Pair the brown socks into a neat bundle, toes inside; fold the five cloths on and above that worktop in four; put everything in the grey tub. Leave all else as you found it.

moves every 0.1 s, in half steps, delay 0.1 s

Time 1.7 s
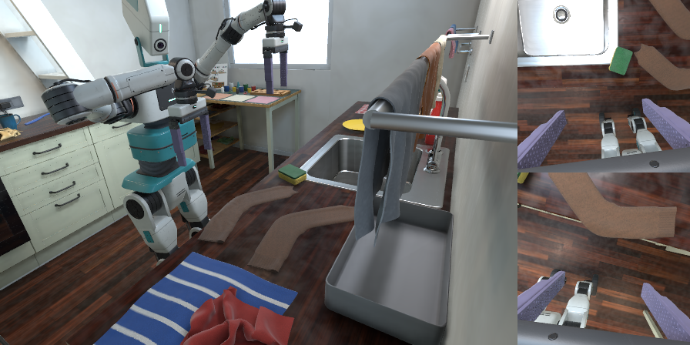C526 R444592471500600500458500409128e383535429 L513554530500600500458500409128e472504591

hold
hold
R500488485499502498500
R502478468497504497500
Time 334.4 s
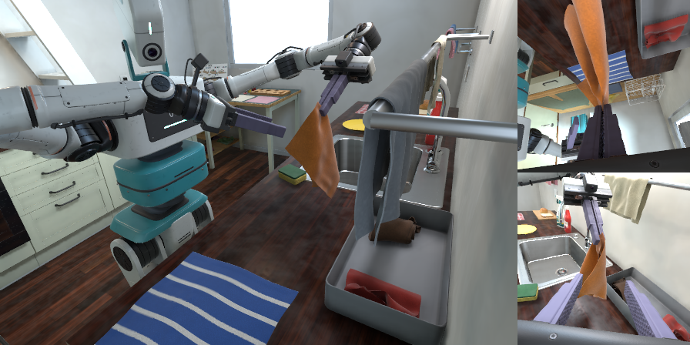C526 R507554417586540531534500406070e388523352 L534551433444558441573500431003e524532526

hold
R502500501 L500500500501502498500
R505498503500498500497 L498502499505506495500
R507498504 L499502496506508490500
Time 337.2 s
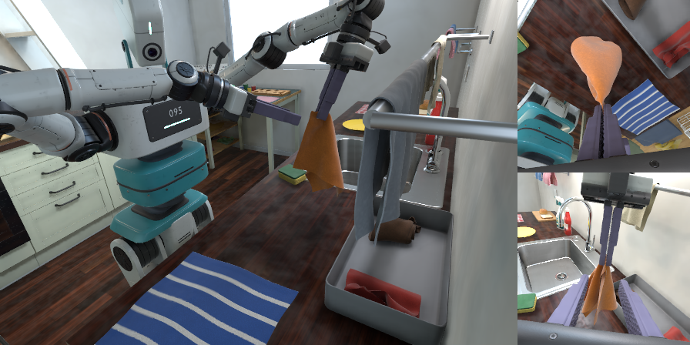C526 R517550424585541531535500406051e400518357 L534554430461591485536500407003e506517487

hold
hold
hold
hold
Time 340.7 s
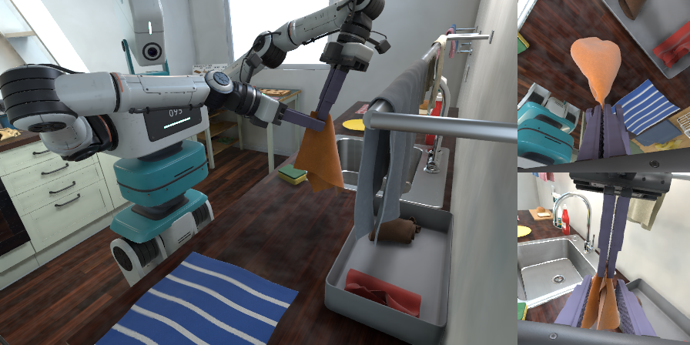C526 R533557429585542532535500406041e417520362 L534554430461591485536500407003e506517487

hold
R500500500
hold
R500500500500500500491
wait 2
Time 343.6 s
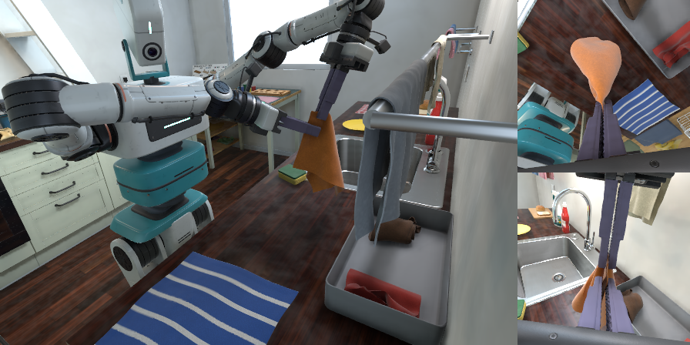C526 R532562429585542532535500406008e417524361 L534554430461591485536500407003e506517487

R495512497
R495512497
R496510499
R496508499
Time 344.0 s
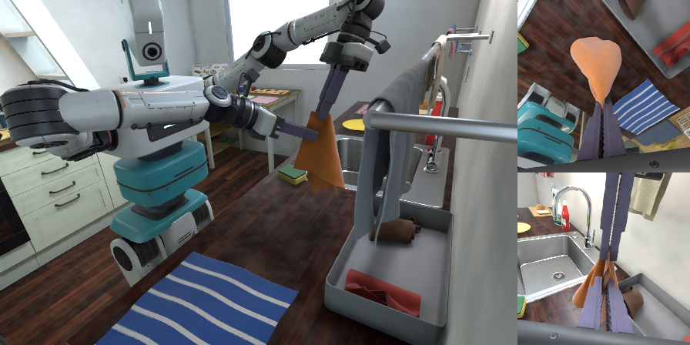C526 R531564429585542532535500406008e416526359 L534554430461591485536499407003e506517487

R498506499
R500504500
R500502500
hold
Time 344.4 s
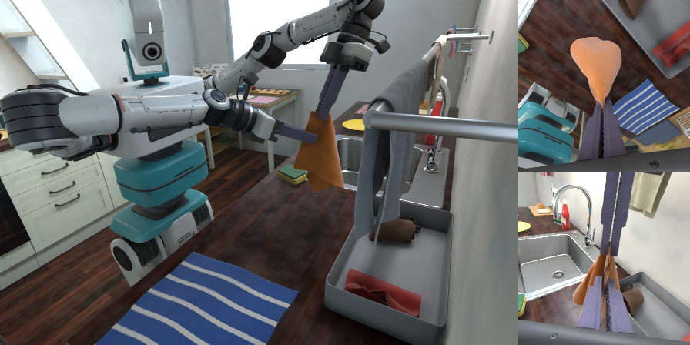C526 R530566428585542532535500406008e416527359 L534554430461591485536500407003e506517487

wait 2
R498502501501500496500
R496506499502500491500
R493510496503500489500
R491510496505500486500
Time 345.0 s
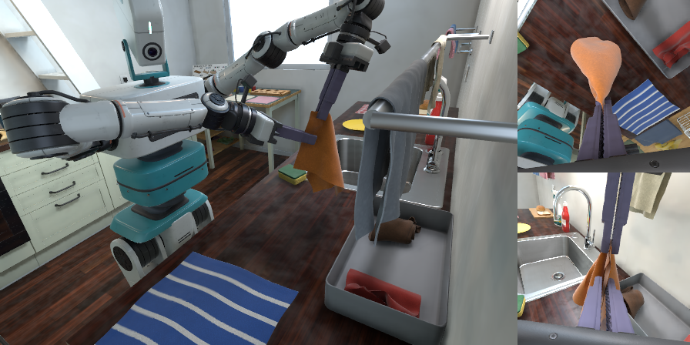C526 R530567428586539532535500406008e416531357 L534554430461591485536499407003e506517487

R489512497506500484500
R489514497506500484500
R491514496508500483500
R491514498507500481500e482600488
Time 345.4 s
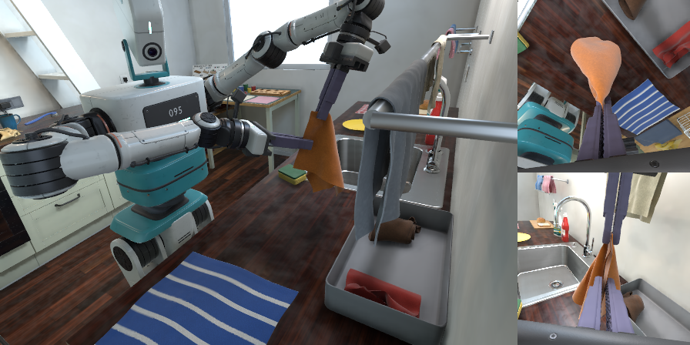C526 R527569428590528533535499406008e414545352 L534554430461591485536499407003e506517487

R492514500507498481500e480622495
R491516498505498482500e477634508
R494516500505500482500e475640521
R493518498506500484500e471642537
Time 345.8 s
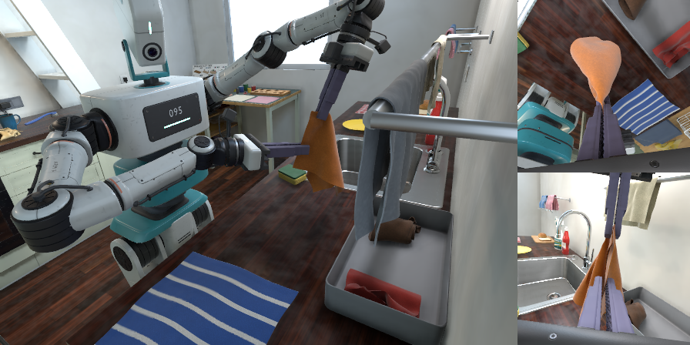C526 R526572427592516535536500407008e409570351 L534554430461591485536499407003e506517487

R493520498506500484500e468630548
R494520493506502484500e465614553
R495520495506502484500e467596555
R495522497506500484500e467580553
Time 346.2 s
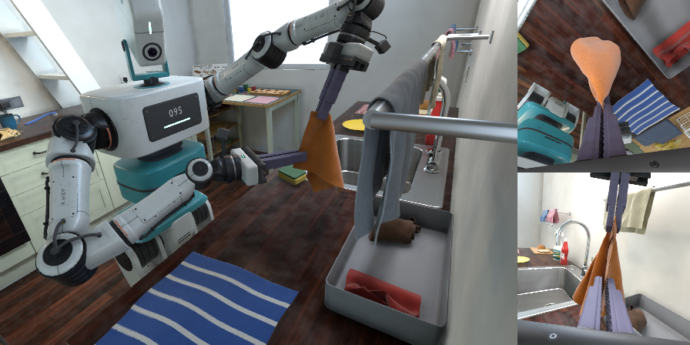C526 R524576426594501535535499406008e403597361 L534554430461591485536499407003e506517487

R497520497506500486500e472562547
R497516497507500488500e478546539
R498514499506502490500e483532530
R498510501502502493500e487522522
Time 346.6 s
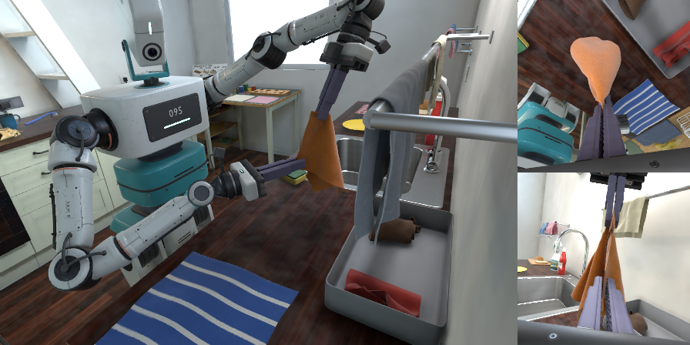C526 R523581426593490535535500406008e396611370 L534554430461591485536499407003e506517487

R498506501501500496500
R500502500
hold
hold
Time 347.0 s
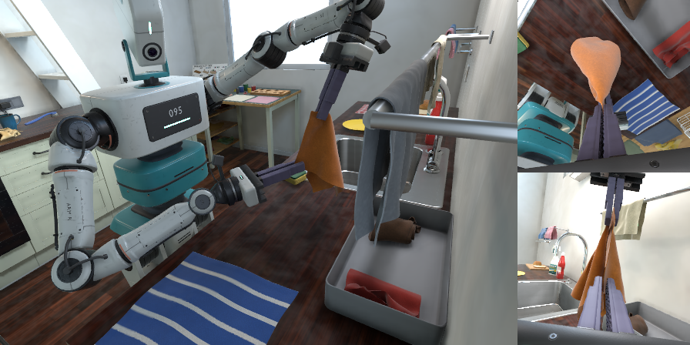C526 R523582425593486534535500406008e394614373 L534554430461591485536500407003e506517487

hold
hold
hold
R501498502
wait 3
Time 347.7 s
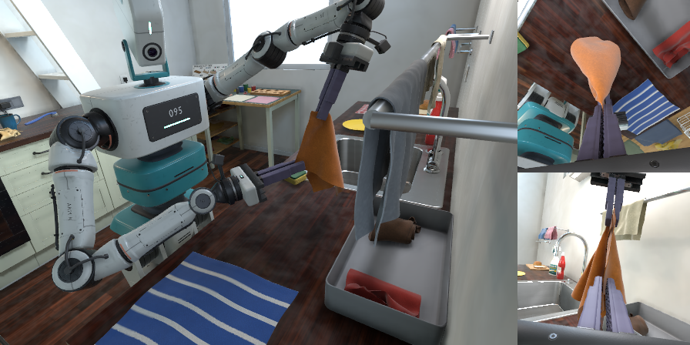C526 R523582426593486535535500406008e395614373 L534554430461591485536499407003e506517487

R500500500500500500495
hold
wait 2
R496498499499500502500
R486492495498500507500
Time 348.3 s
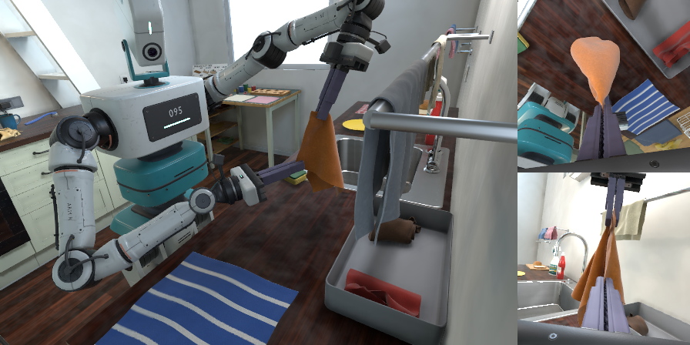C526 R523582426593486535535500406002e395614373 L534554430461591485536500407003e506517487

R477484492495500514500
R470478490493500521500
R467474486492500523500
R465472487490500525500
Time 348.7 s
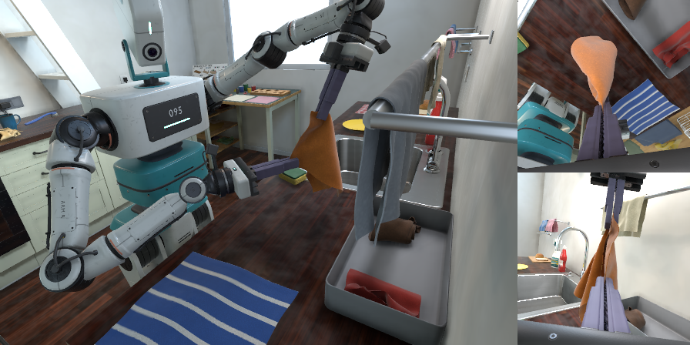C526 R518579424594496535535500406002e394607366 L534554430461591485536499407003e506517487

R468470488489498528500
R473468491490498530500
R479468493493502529500
R484466496499508527500
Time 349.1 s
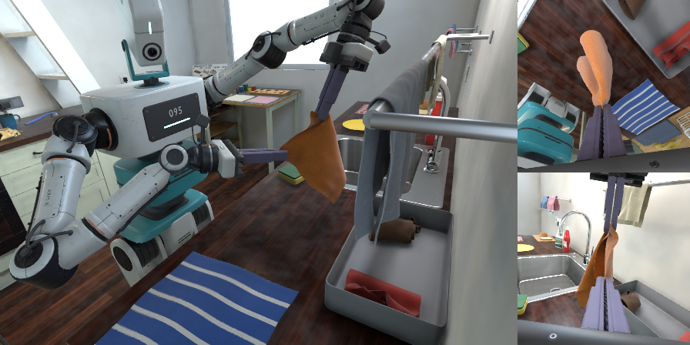C526 R511572421592518534535500406002e396590355 L534554430461591485536500407003e506517487

R489464497505512526500
R491464496507512527500
R491464498507512527500
R493462498507514527500
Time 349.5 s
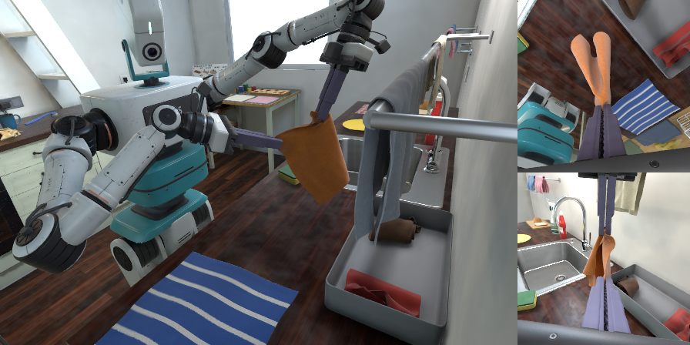C526 R508564420589536528527509404002e406577352 L534554430461591485536500407003e506517487

R493464498507514525500
R493466498506512521500
R495472497505510517500
R497478497506508515500
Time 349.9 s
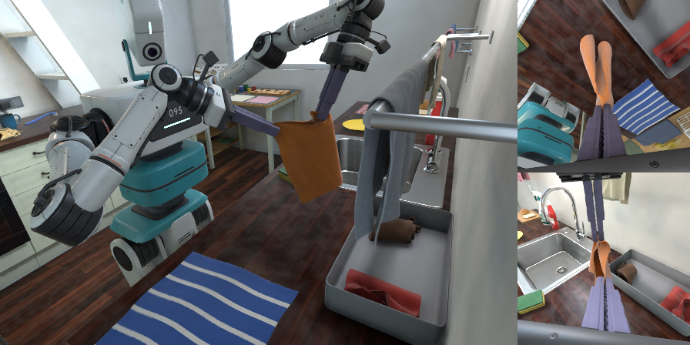C526 R507556420583551522515517403002e417564354 L534554430461591485536500407003e506517487

R498484499505506509500
R499492498501502504500
hold
hold
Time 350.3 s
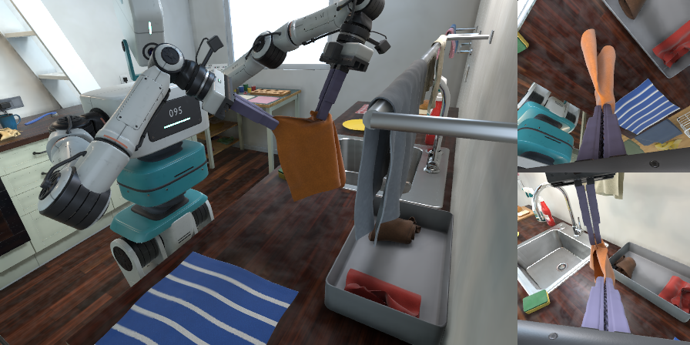C526 R506553420579557520510521403002e421559355 L533554430461591485536499407003e506517487

hold
R498500501
hold
hold
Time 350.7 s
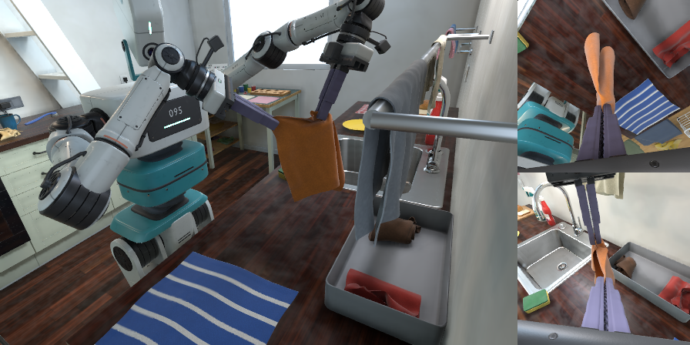C526 R506553420579557520510521403002e421559355 L534554430461591484536499407003e506517487

hold
hold
hold
hold
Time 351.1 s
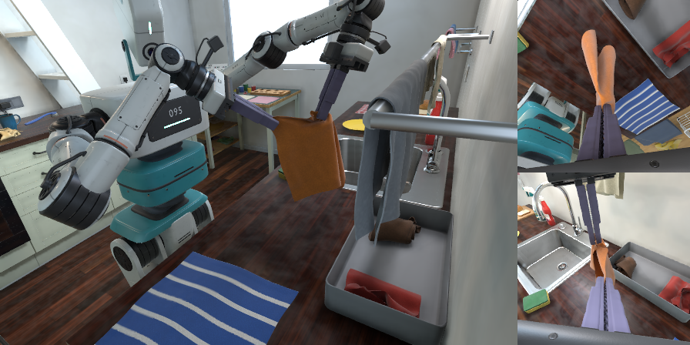C526 R506553420579557520510521403002e421559355 L534554430461591484536500407003e506517487

hold
hold
hold
hold
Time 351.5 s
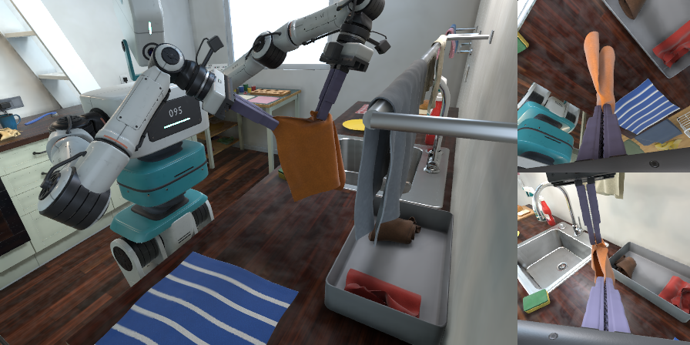C526 R506553420579557520510521403002e421559355 L534554430461591484536499407003e506517487

L501500502500500500540
L501500502500500500540
L502500499500500500540
L502500499499500498540
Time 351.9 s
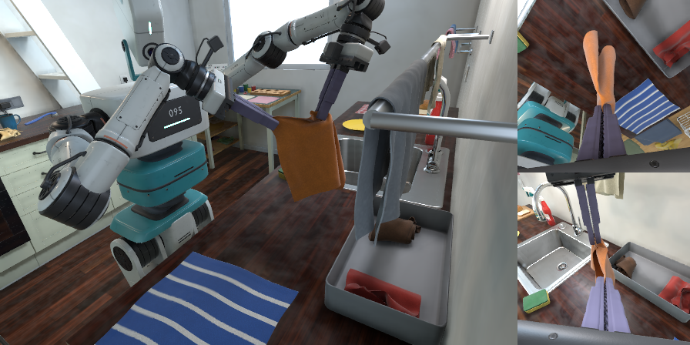C526 R506553420579557520510521403002e421559355 L533554430460591484536500407003e506517487

L500500500500500500539
L498498501500500500500
hold
R501496498502504501500 L504500505499498502500
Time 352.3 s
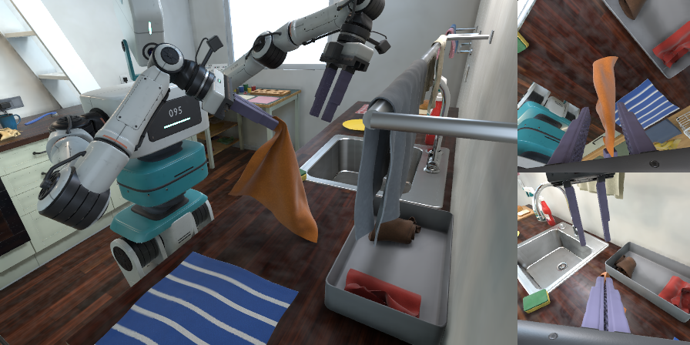C526 R506553420579557520510521403002e421559355 L534554430461591484536499407045e506517487

R501490496507506502500 L506502513497492505500
R501484496512510505500 L505504519494486508500
R500482494516512506500 L503504526492482510500e521474577
R500478492517514508500 L505508532491480513500e524486589
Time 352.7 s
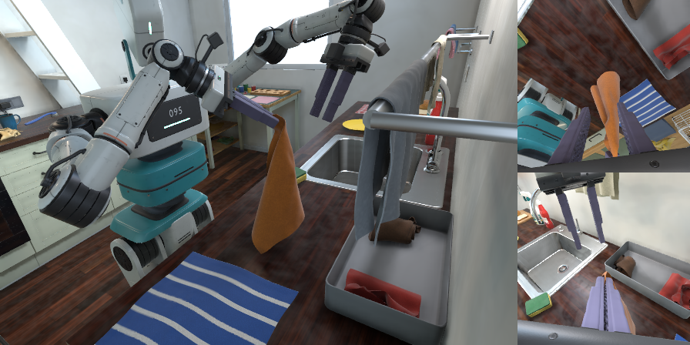C526 R506551419579558520505526404002e421558355 L534554432459589480541499409045e508513494

R501476489519516507500 L505510534490478515500e524494595
R499476490521518507500 L505510532488476516500e522502596
R499476490521518507500 L504510530487476514500e519508592
R501476489519516509500 L502510529490476515500e518518588
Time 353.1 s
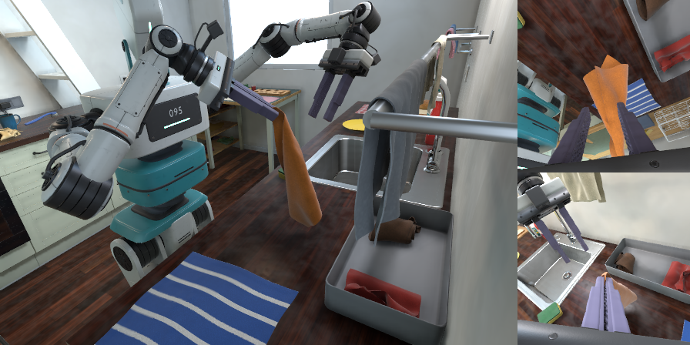C526 R506546417578559519492540409002e423555356 L535556439454582466556497417045e513511515

R501478489519516509500 L502510529490476515500e515526585
R501480489521518507500 L501512525488476516500e512530580
R502482491521518507500 L500512521488478516500e509534576
R502484491521516509500 L496510516490478515500e507538571
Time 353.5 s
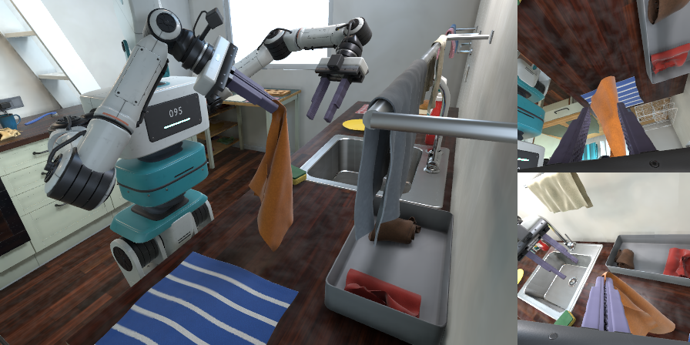C526 R507541415577562518478552418002e424551357 L536559445453573450571497430045e516517534

R502484491521516509500 L495512512489478513500e502542568
R504484491521518507500 L494514510487480512500e499544565
R504484491521520507500 L494512510484484511500e496540559
R504486493522520506500 L494512508482488509500
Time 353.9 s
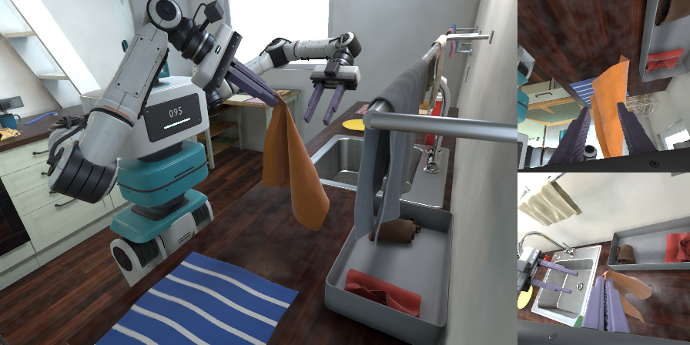C526 R507538413575563519466561429002e426549359 L535561448455564438581499441045e517526549

R504486493522518506500 L492514508481488507500
R504486491522518506500 L492516508483488507500
R502486491522520506500 L492514508484488509500
R504488491522520506500 L493514506484486509500
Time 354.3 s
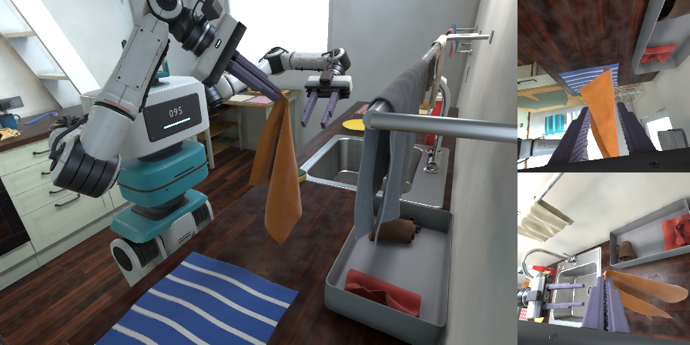C526 R508534411574564519452571448002e427547359 L533564450459550424587497451045e514534561

R504488493522518506500 L493516506483486507500
R504488493522518506500 L491518507481488507500
R504488493522520506500 L491516507482488509500
R506490492522520506500 L492516508484488509500
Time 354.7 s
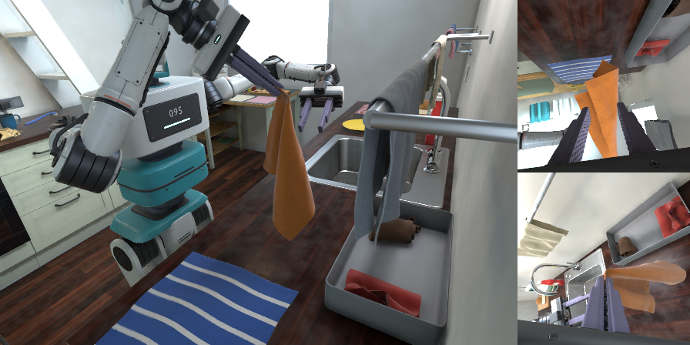C526 R509531409573565519442575469002e428545360 L531568452465537414592496461045e510542570

R506490492521520507500 L492516508483488507500
R506492492521520507500 L491518507483486507500
R506492492522518506500 L491518507484486509500
R504492493522518504500 L491518505484488509500
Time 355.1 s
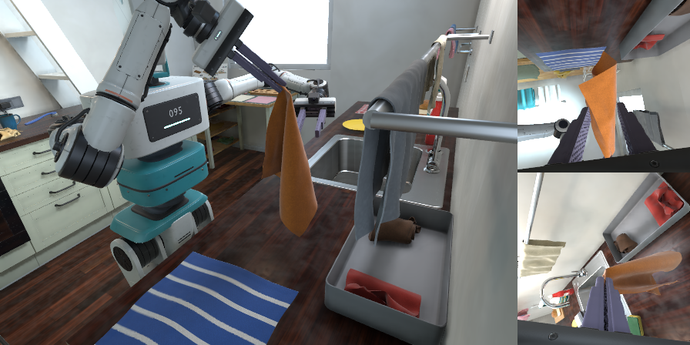C526 R510529407573566519434575491002e429544361 L529572453472523407596497471045e505550578

R505494495518516505500 L491516505485490506500
R505496496516512504500 L493512504489492505500
R503498497511510503500 L495510504491494505500
R501498498507506502500
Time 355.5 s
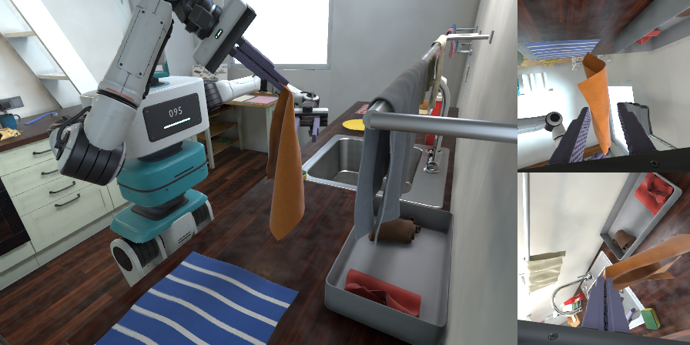C526 R511528406572566520431572510002e429543362 L528575454479511403598499479045e501554582

L500502500498498501500
hold
hold
hold
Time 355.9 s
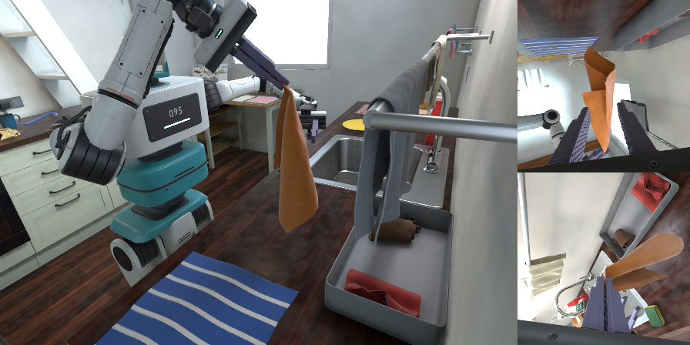C526 R511528406572566520431571514002e429543362 L527576454481508402598500481045e500555583

hold
L498500501
L498500499
hold
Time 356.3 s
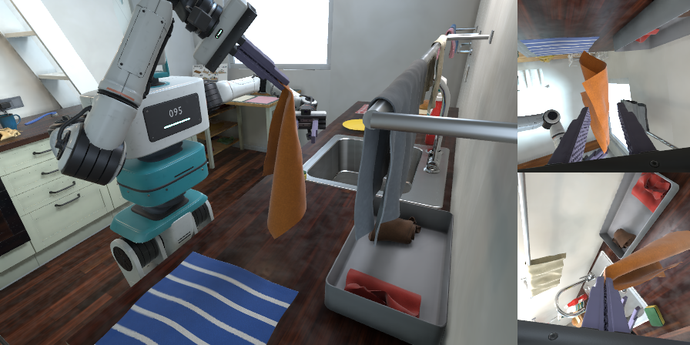C526 R511528406572566520431571514002e429543362 L527576454481509402598500481045e500555583

hold
hold
hold
hold
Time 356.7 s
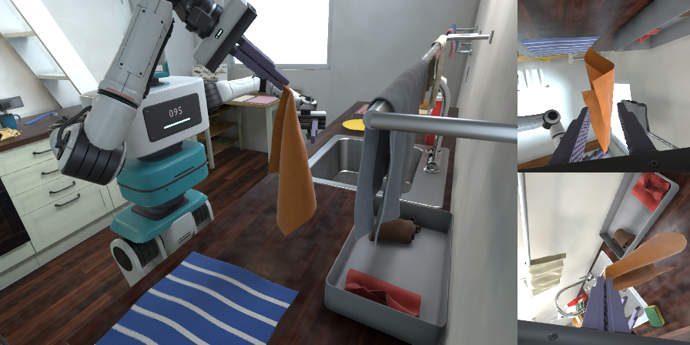C526 R511528406572566520431571514002e429543362 L527576454481509402598500481045e500555582

hold
hold
hold
hold
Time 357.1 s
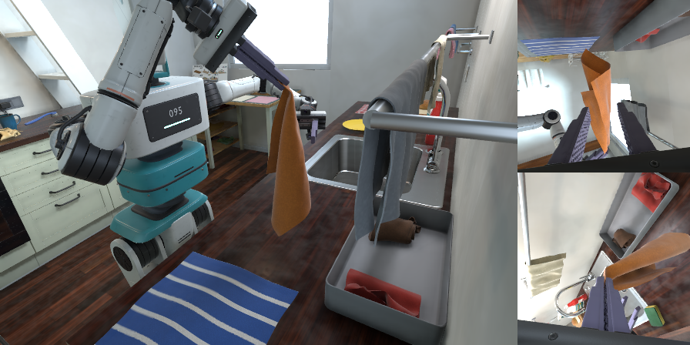C526 R511528406572566520431571514002e429543362 L527576454481509402598500481045e500555582

hold
hold
hold
hold
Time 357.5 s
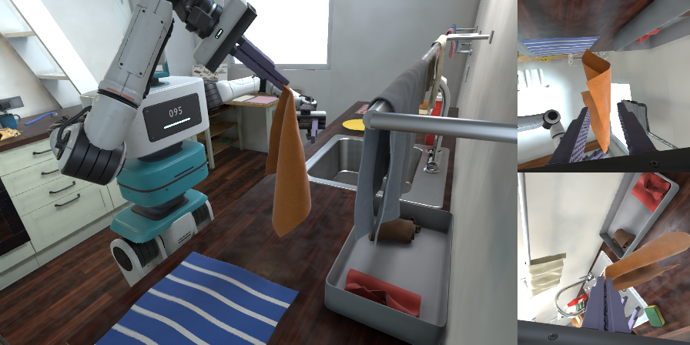C526 R511528406572566520431571514002e429543362 L527576454481509402598500481045e500555582

hold
hold
hold
hold
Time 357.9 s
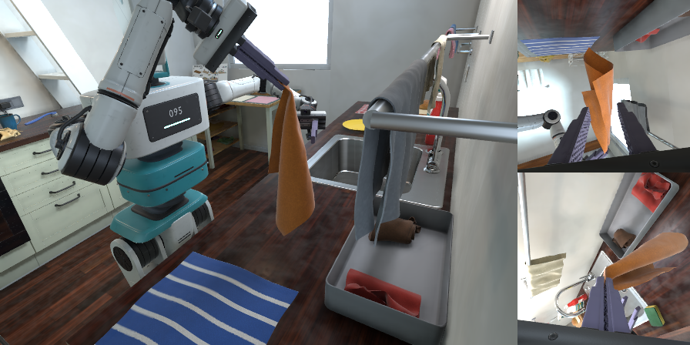C526 R511528406572566520431571514002e429543362 L527576454481509402598500481045e500555582

hold
hold
hold
hold
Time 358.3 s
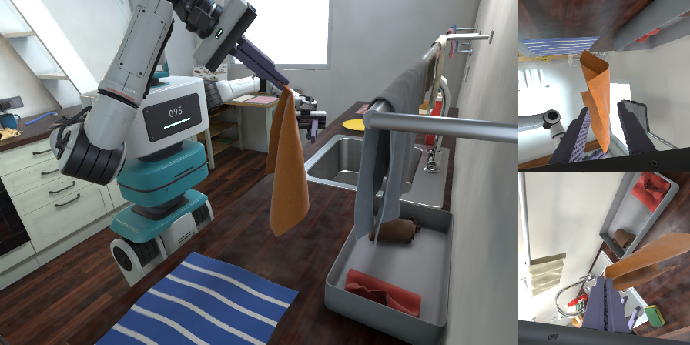C526 R511528406572566520431571514002e429543362 L527576454481509402598500481045e500555582

hold
hold
hold
hold
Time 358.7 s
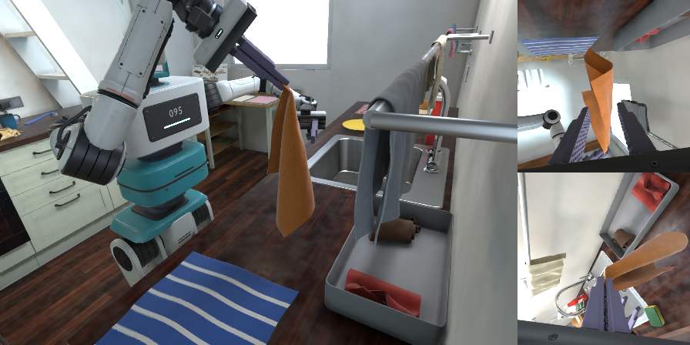C526 R511528406572566520431571514002e429543362 L527576454481509402598500481045e500555582

hold
hold
hold
hold
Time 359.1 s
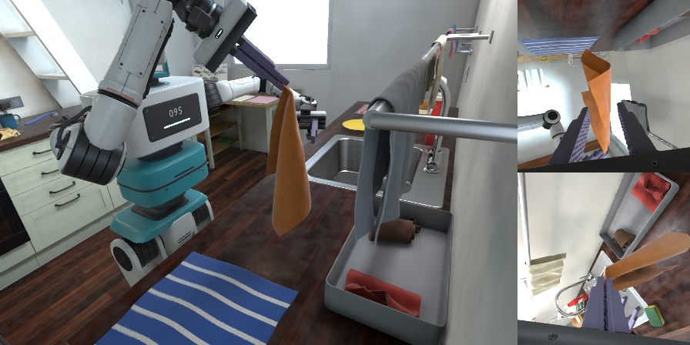C526 R511528406572566520431571514002e429543362 L527576454481509402598500481045e500555582

hold
hold
hold
hold
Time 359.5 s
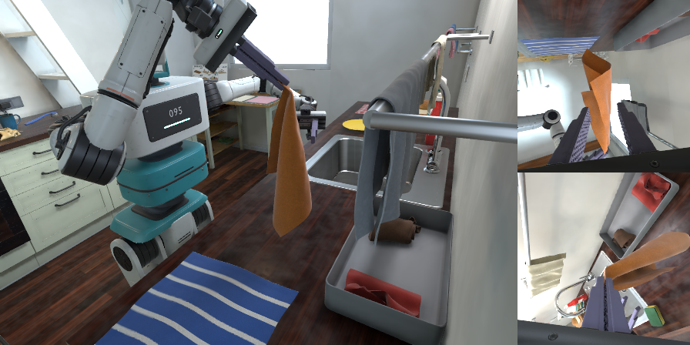C526 R511528406572566520431571514002e429543362 L527576454481509402598500481045e500555582

hold
hold
hold
hold
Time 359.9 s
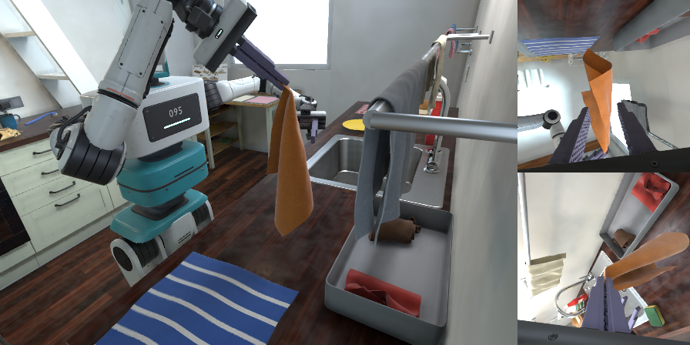C526 R511528406572566520431571514002e429543362 L527576454481509402598500481045e500555582

hold
hold
hold
hold
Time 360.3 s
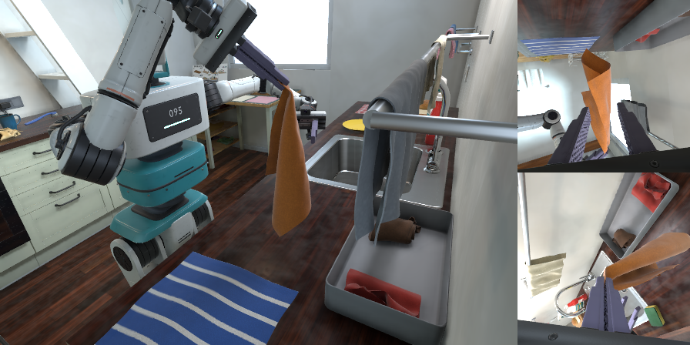C526 R511528406572566520431571514002e429543362 L527576454481509402598500481045e500555582

hold
hold
hold
hold
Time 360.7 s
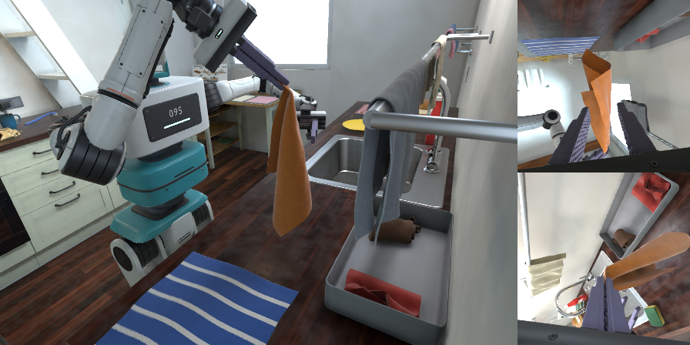C526 R511528406572566520431571514002e429543362 L527576454481509402598500481045e500555582

hold
hold
hold
hold
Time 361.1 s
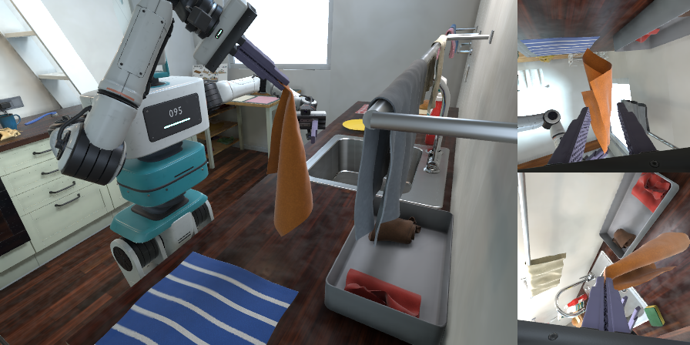C526 R511528406572566520431571514002e429543362 L527576454481509402598500481045e500555582

hold
hold
hold
hold
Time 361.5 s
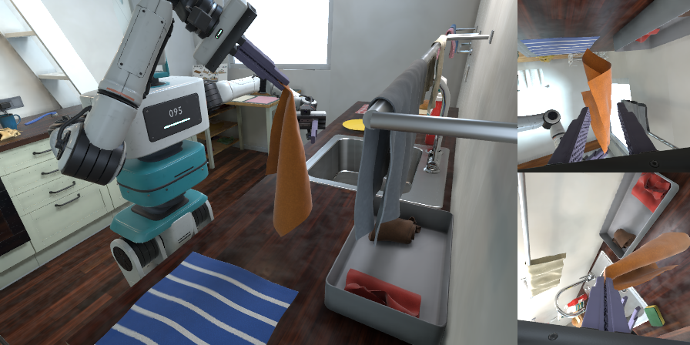C526 R511528406572566520431571514002e429543362 L527576454481509402598500481045e500555582

hold
hold
hold
hold
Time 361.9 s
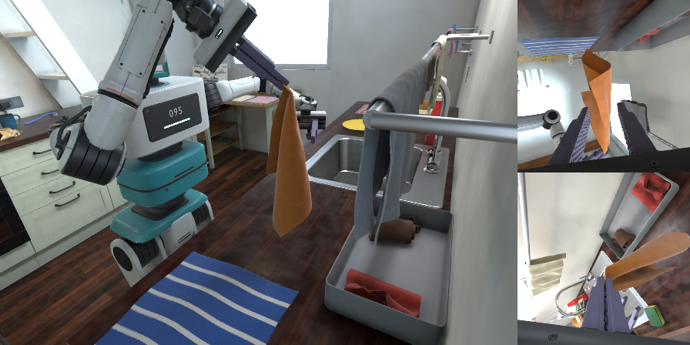C526 R511528406572566520431571514002e429543362 L527576454481509402598500481045e500555582

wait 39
R499502498500506500500 L497500497
R499502496500512500500 L495500491
R500500492500516500500e503496503 L492500488502498499500
R499502490500520500500 L492500486502496499500
